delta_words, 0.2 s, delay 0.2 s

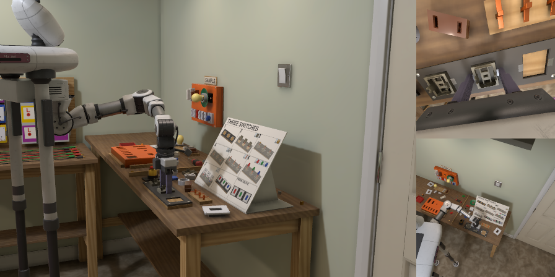R -150 468 1618, 1 100 0, 40 0 -92, 57. Base. Camera 1348, 0 17 99, 100 -1 0

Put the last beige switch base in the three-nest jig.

R up 10 tipaway 0 B500500500
